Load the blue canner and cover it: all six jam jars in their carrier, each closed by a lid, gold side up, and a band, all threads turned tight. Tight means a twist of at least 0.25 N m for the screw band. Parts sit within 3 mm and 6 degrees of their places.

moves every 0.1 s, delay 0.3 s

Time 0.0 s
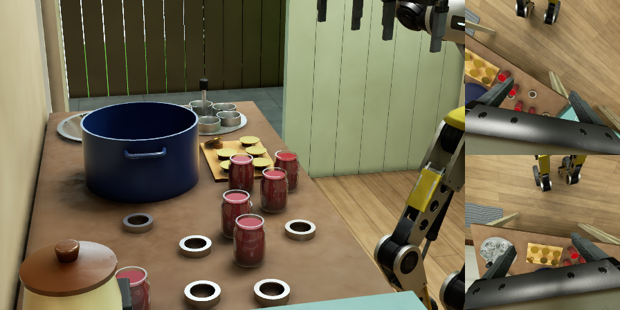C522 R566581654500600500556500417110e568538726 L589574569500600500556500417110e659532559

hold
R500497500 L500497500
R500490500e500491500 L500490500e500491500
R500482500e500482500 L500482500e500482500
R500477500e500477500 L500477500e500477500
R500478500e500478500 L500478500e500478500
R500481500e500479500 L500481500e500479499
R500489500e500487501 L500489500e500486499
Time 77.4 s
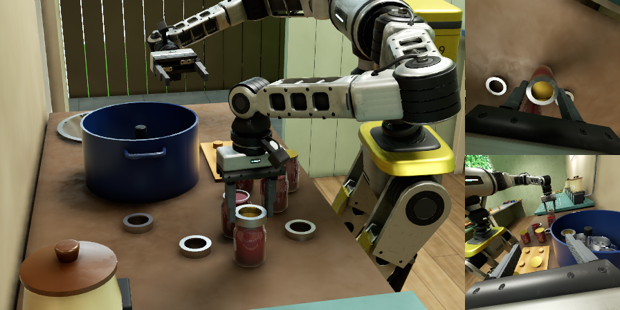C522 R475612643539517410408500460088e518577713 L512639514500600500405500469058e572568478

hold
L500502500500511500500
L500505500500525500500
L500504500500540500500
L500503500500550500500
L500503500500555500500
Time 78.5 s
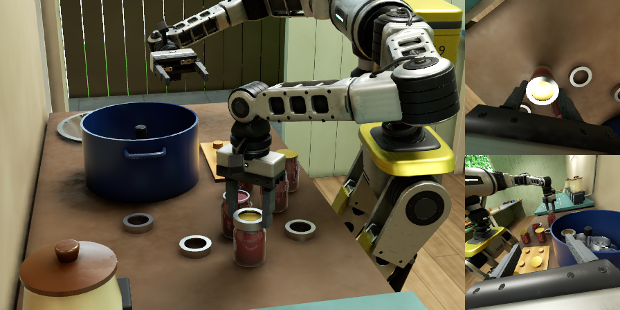C522 R476612643539517410408500460088e518577713 L512640514500600500419500559058e572569478

L500503500500557500500
L500503500500557500500
L500503500500557500500
Re500500501 L500503500500557500500e499497500
L500503500500557500500
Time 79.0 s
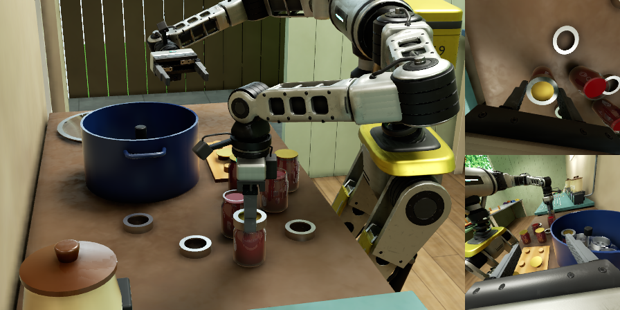C522 R476612643539517410408500460088e518577713 L512640514500600500509500600058e572569478

L500503500500557500500
L501503500500557500500
L501503500500558500500
L501503500500558500500
L500503500500557500500
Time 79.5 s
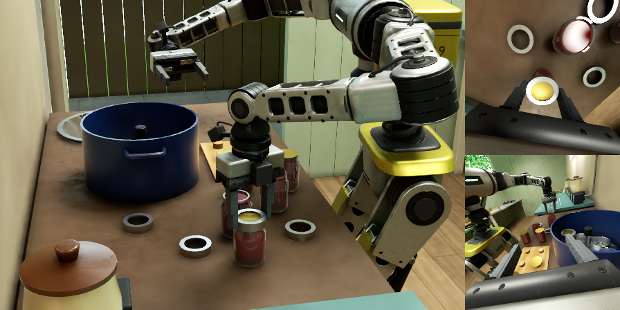C522 R476612643539517410408500460088e518578713 L512641514500600500590500543058e572569478

L500503500500557500500
L500503500500557500500
L501503500500557500500
L501503500500555500500
L501503500500545500500
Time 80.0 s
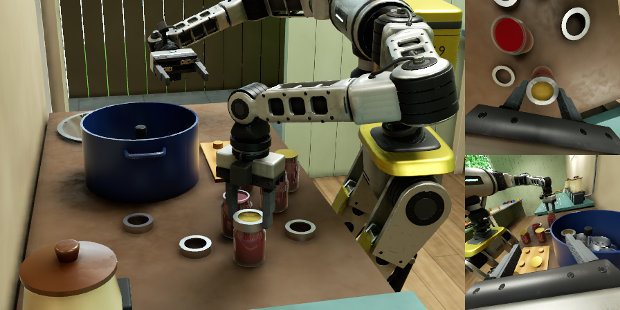C522 R476612643539517410408500460088e518577713 L512641514500600500582500443058e572569478

L500502500500533500500
L500502500500518500500
L500502500500507500500
hold
hold
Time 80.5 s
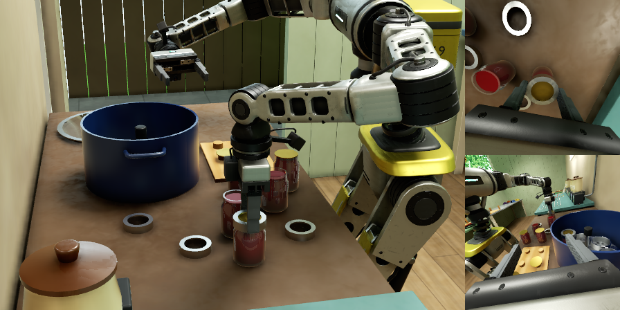C522 R476612643539517410408500460088e518578713 L512641514500600500510500401058e572569478

L501495500
L500486500500498500500
L498469502500490500500
L497456505500481500500
L493449511500469500500
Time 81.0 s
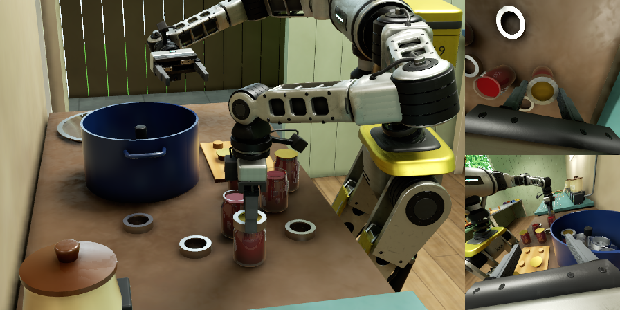C522 R475612643539517410408500460088e518578713 L512641514500600500504500400058e572569478

R500500500 L489450517500459500500
L484455525500455500500
L480461531500454500500
L477467536500454500500e456484513
L475472539500454500500e456482516
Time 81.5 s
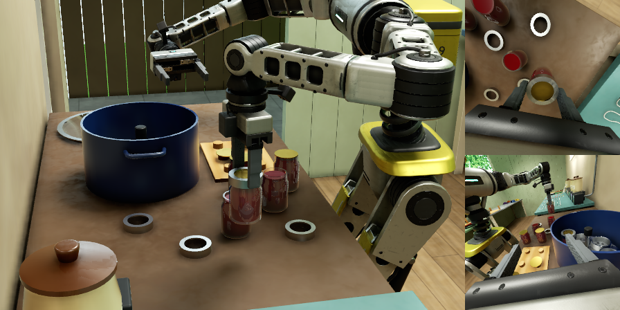C522 R475612643539517410408500460088e518577713 L509619518500600500546500411058e569567478

L473478541500454501500e454484522
R499500499 L472482543500454501500e456485525
R497500493 L472486544501454500500e458485529
R494500485 L472489544501454500500e460486533
R489500471 L471491544500454501500e463486536
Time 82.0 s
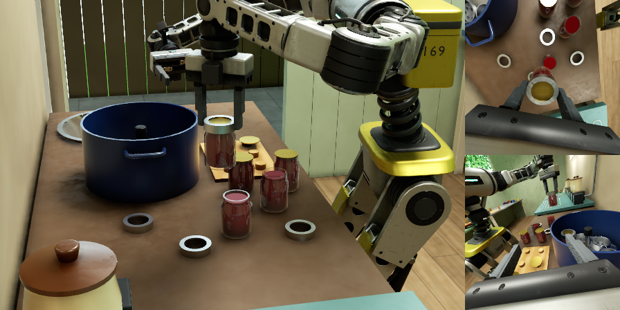C522 R475612643539517410408500460088e518577713 L497602537500600499597500475058e545559486

R485500458 L471493545500454501500e466486539
R484500448 L470496545500454501500
R484500444 L471498544500454500500
R487501443 L474502541500454500500
R491501442e483503462 L478506535500454501500
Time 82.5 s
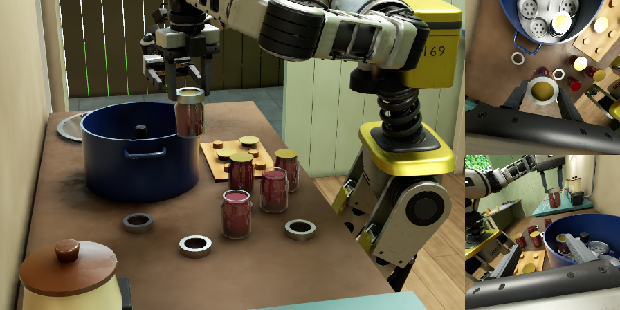C522 R471612631540517410408500460088e512579706 L481597561500600500583500555058e524551504

R496500441e486501463 L486509521500454501500
R500499442e488502464 L494509508500453501500
R505500445e492503469 L498505501500453500500
R509500451e494503473 L500501500500456500500
R509500465e496501481 L500499500500464500500
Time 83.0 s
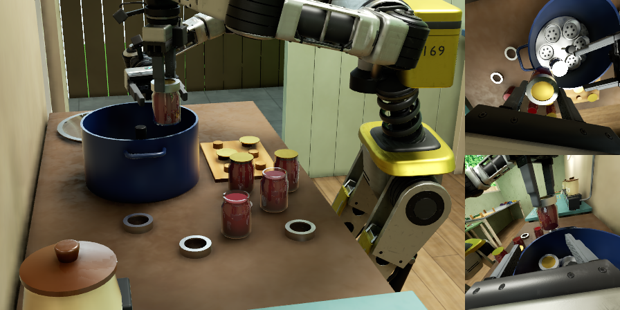C522 R466612600540517410409500460088e502581686 L469599580500600500514500599058e512549523

R507500478500500500464 L500499499500474500500
R504500490 L500499499500486500500
L500499500500495500500
hold
hold
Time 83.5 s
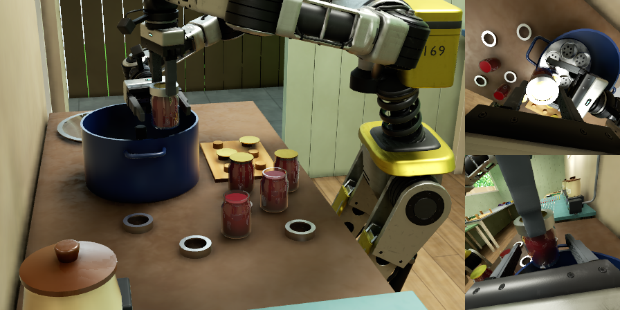C522 R469612578540517410409500460088e500582673 L468600581500600500446500584058e513548524

R500500500500501500492
hold
R500500500500500500500
hold
hold
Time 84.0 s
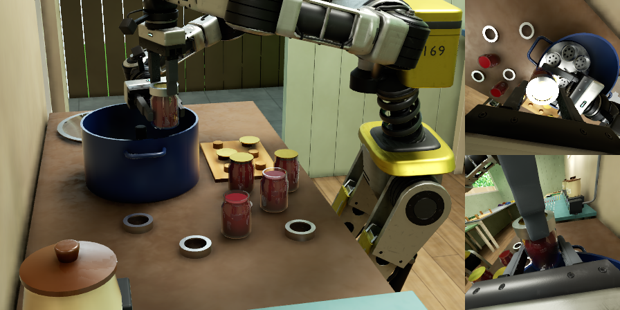C522 R470612577539517410408500460057e500582673 L468600581500600500442500582058e513547524

L501499500500518500500
L501499500500537500500
L500499500500548500500
L500499500501553500500
L500499501501556500500
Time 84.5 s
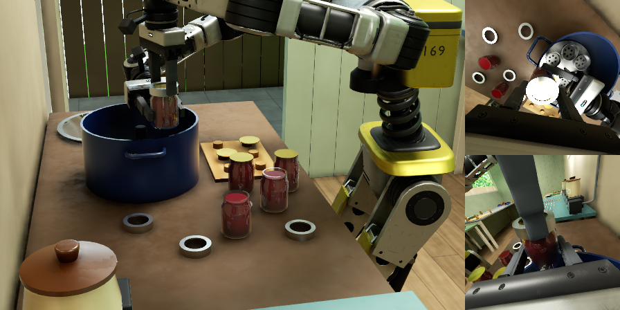C522 R470612577539517410408500460057e500582673 L468600581500600500450500587058e513548524

L501500501500557500500
L501500501500557500500
L500499500501557500500e500502499
L500499500501557499500
L501499500500556500500
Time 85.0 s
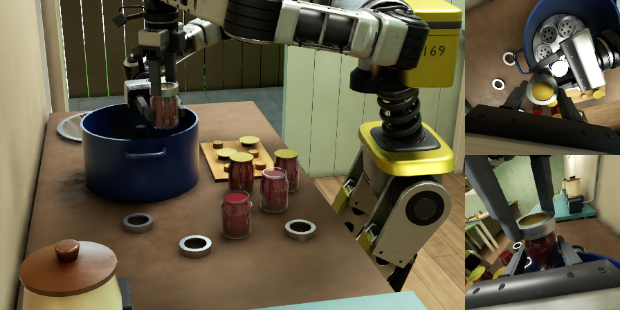C522 R470612577539518410408500460057e500582673 L468601581500600500543500590058e512551524

L501499501500556500500
L501499500500557499500
L500499500500557499500
L500500500500557500500
L501500500500557500500
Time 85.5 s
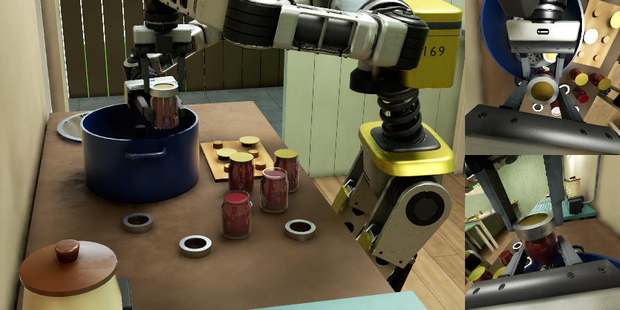C522 R470612577539517410408500460057e500582673 L468601581500600500600500509058e511553523

L501499500500557500500
L500499500500556500500e500500500
L500499500500557500500
L501499500500559500490
L501500500500556500500
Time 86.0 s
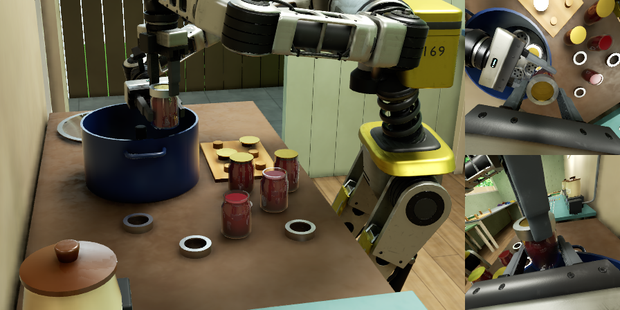C522 R470612577539518410408500461057e500582673 L468601581500600500558500419058e511556523

L501500500500541500500
L500500500500523500500
L501500500500512500504
R502498500500497500504
hold
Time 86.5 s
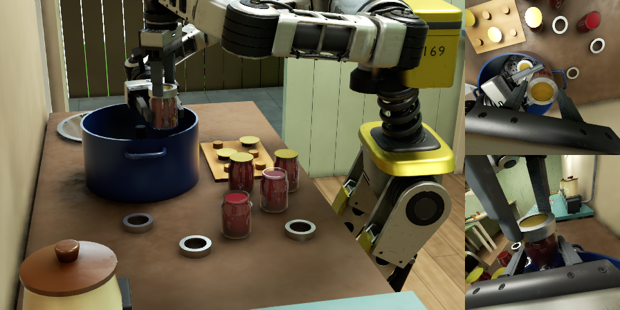C522 R469613577537518409407500462058e500582674 L468601581500600500471500404058e511557523

hold
hold
hold
R501499500499499500525
hold
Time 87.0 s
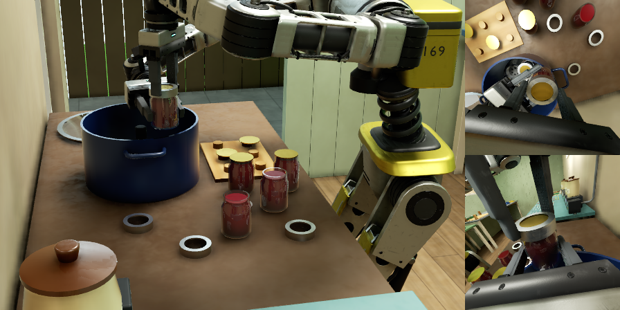C522 R469613577538518409408500461057e500582674 L468601580500600500462500407058e511557523

hold
hold
R499501504
R497501509
R497500521501500500506
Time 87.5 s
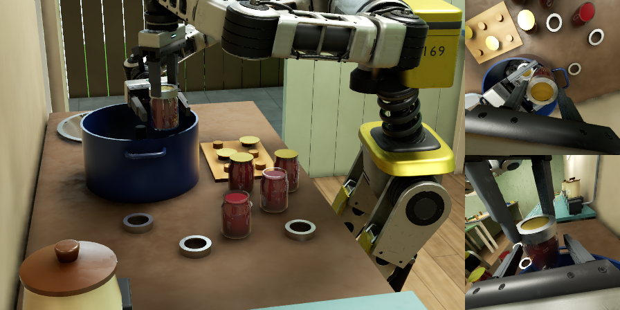C522 R470612577539517410408500460082e500582673 L468601581500600500461500408058e511557523

R501500534
R509500543 L500497501500497500500
R520500546 L499495501500491500500
R530500545e520493551 L497492501500482500500
R536500541e524492549 L494489502500471500500
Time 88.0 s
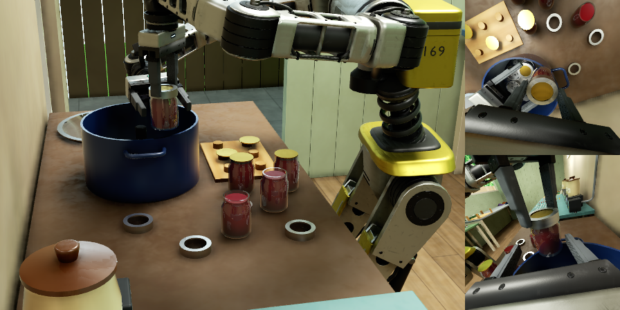C522 R469612588539518410408500460088e501582679 L468601580500600500461500408058e511557523

R539499536e526493544 L489489503500462500500
R539500531e527496538 L485492504500456500500
R532500524e523496529 L482496505500454500500
R522500515e515496518 L481500506500453500500
R512500508 L482505505500455501500
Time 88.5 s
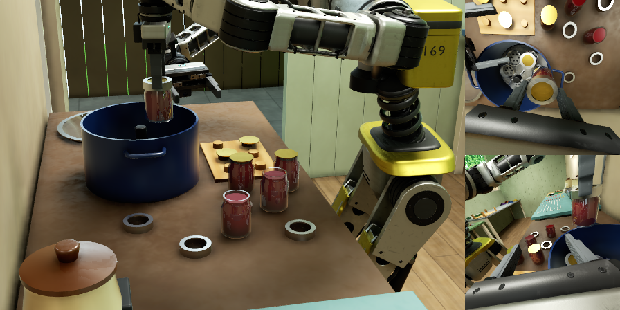C522 R486612610539518410408500461088e512579705 L465597582500600500509500400058e510554526

R505500503 L486508503500458501500
L492509502500466500500
L496508501500477500500
L498505500500487500500
L500501500
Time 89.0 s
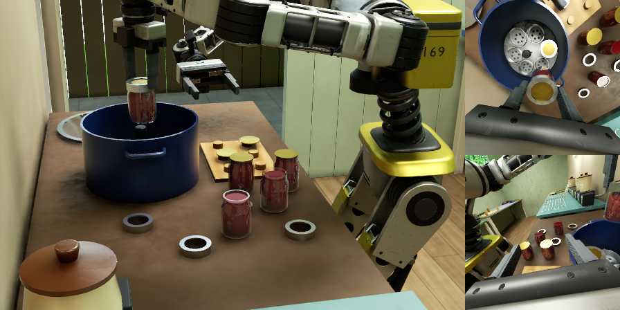C522 R495612616539518410408500460088e519577715 L456599584500600500579500438058e508554534

L501499500500499500500
hold
hold
hold
hold
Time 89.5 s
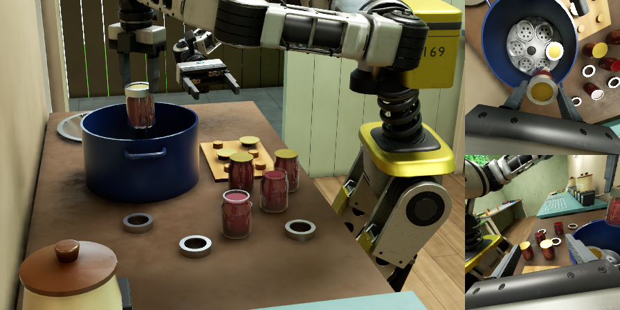C522 R495612616539518410408500460088e519577715 L455601584500600500588500452058e507555535

hold
L500507500
L500516500
L501526500
L501532501
L501538501
L500539500
L500540500
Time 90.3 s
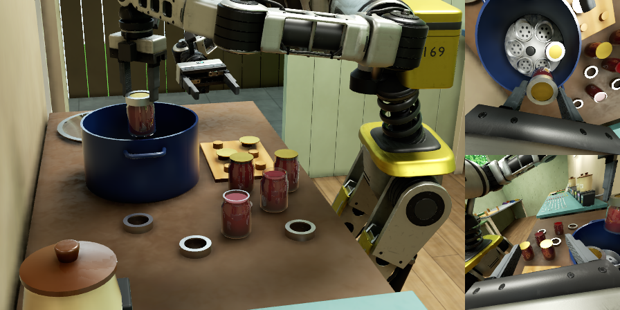C522 R495612616539518410408500460088e519577715 L455607584500600500588500452058e507558534

L500539500e501516499
L500533501e500513502
L500526500
L501518500
L500513500
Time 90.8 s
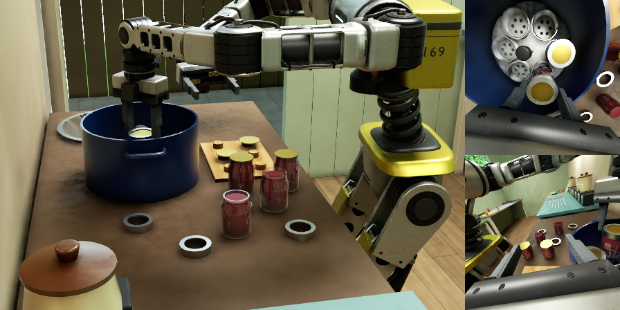C522 R495612616539518410408500460088e519577715 L456629584500600500588500452058e507569534

L500506500
L500503500
hold
hold
L500501500500500500510
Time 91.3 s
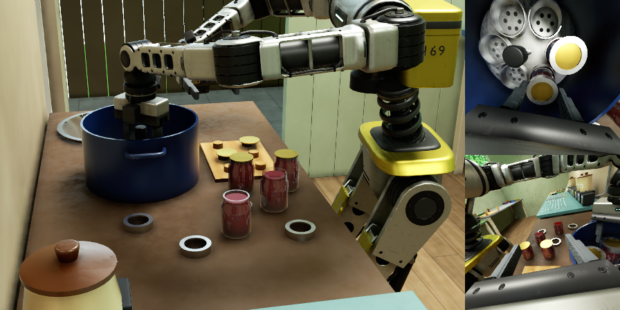C522 R495612616539518410408500460088e519577715 L456639584500600500588499452058e506573535

L500501500500500500507
hold
hold
L500498500
L500495500
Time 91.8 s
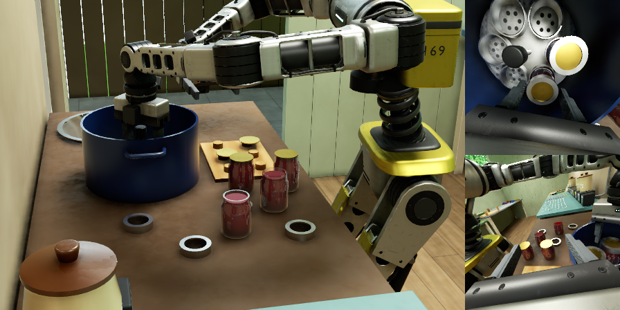C522 R495612616539518410408500460088e519577715 L456639584500600500588500452065e506573535

L500486500
L500476500
L502465499
L505456497
L516460493500502500511
L531476487
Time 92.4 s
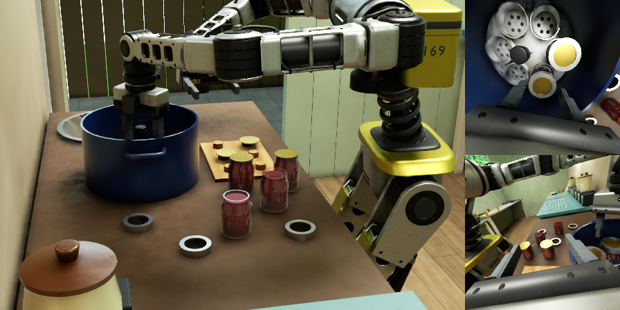C522 R495612616539518410408500460088e519577715 L456631584500600500588500452065e506570534

L543491481500503500500
L550497477500503500500
L555500476500503499500
L556502476500503499500
L554509477500503499500e527500463
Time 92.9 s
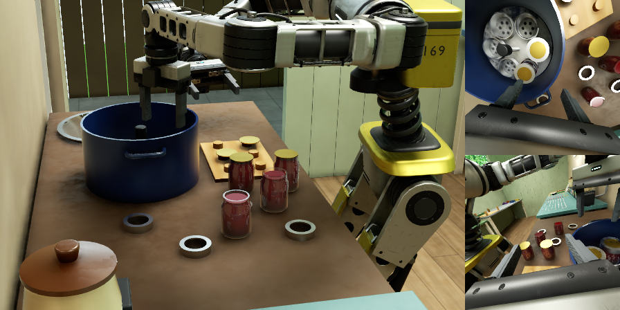C522 R495612616539518410408500460088e519577715 L470617578499600500586501449076e511562521

L551520478500503499500
L543534481500503499500
L532546486500503499500
L521553491500503499500
L513554495500503499500
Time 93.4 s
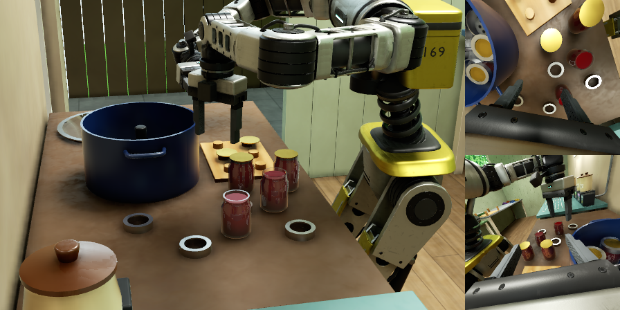C522 R495612616539518410408500460088e519577715 L498623566499600500583501444076e525563501

L507545497
L502531499500501500500
L500517500
hold
L500501500
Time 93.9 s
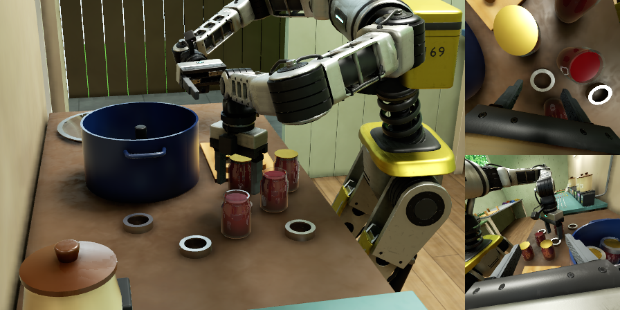C522 R495612616539518410408500460088e519577715 L507648562500600500581500441076e530575496

hold
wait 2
L500508500
L499516500500501500500
L500518500
L500515500
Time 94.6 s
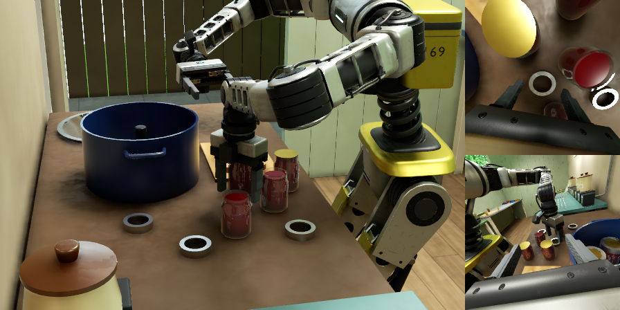C522 R495612616539518410408500460088e519577715 L507651562500600500580500441076e530578497

L500509500
L500504500500500500477
hold
hold
L500500500
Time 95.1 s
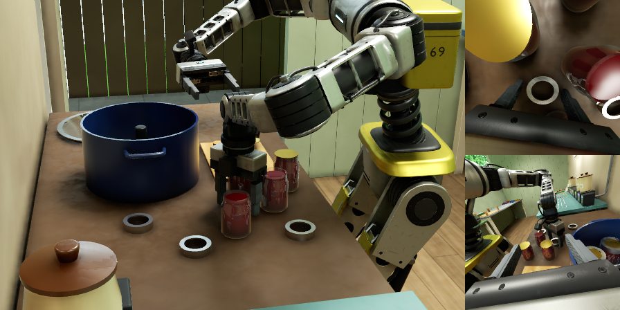C522 R495612616539518410408500460088e519577715 L506659562500600500580500440076e529581498

L500499500
L500492500500499500493
L500482500500496500500e500487497
L500466500500489500504e501482496
L500452500500482500500e503479494
L500443500500478500500e504476493
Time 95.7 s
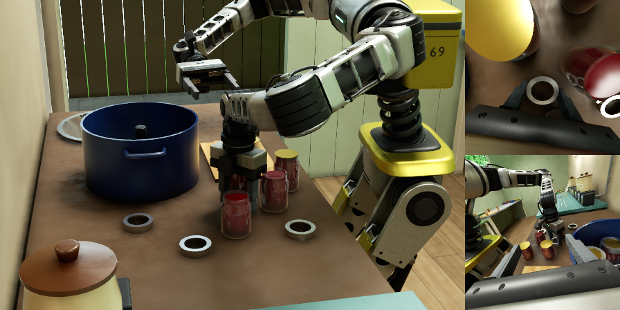C522 R495612616539518410408500460088e519577715 L506656562500600500581500441058e529581498

L500440500500476500500
L500439500500475499500
L500439500500474499500
L500439500500475500500
L500439500500475500500e502470502
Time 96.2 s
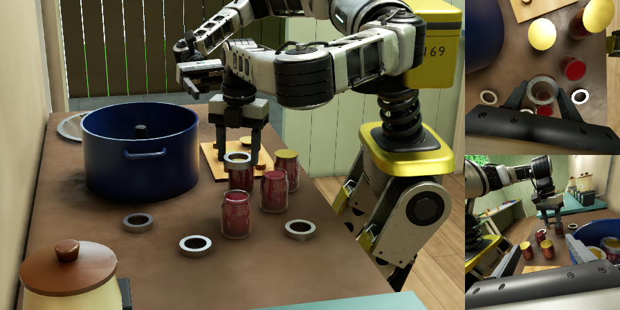C522 R495612616539518410408500460088e519577715 L506629562499600500596501473058e531569495

L499439502500475499500e500468506
L497441506500475499500e496469511
L491452519500476500500e486472522
L484465533500477500500e477475533
L479482547500477500500e471478544
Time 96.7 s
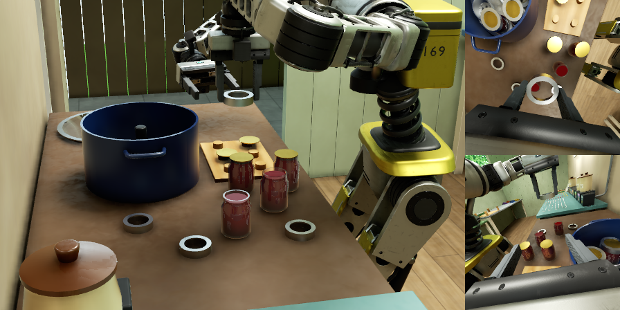C522 R495612616539518410408500460088e519577715 L506596563500600500598500520058e532554496

L479493555500476500500
L485499558500475500500
L493501558500475501500
L510502548500477501500
L528501533501479501500
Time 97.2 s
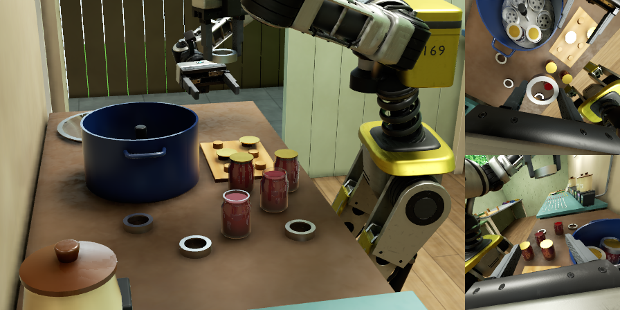C522 R495612616539518410408500460088e519577715 L497583584501600500580500560058e520541514

L545500513501478501500
L556500498501476500500e513481492
L559501487500475499500e518480484
L557503481500475499500
L548513480500476499500
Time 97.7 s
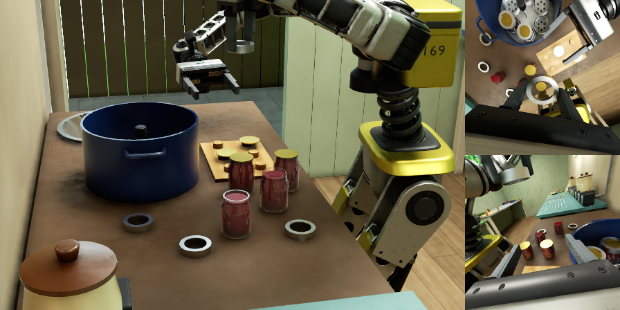C522 R495612616539518410408500460088e519577715 L510583602499600500548501587058e515534531

L537526483500478499500
L520542490500478499500
L507554496500476499500
L502560499500475500500
L501560500500475500500
